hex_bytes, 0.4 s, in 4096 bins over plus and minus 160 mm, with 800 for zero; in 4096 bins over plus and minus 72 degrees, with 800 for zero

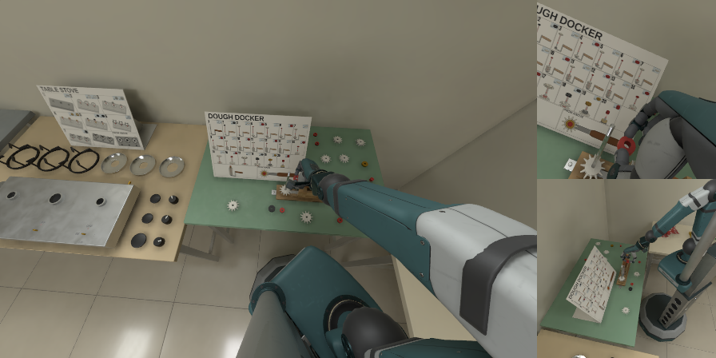R 94 555 294, -32 94 7, 22 0 98, 9, tips 17 30 107, 18 62 108, 6 44 66. Base. Head 50 62. Camera 763, 0 88 47, 100 0 0

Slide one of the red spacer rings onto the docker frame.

8808988308067FE7EDF20800800800800800800800800800800800800800800
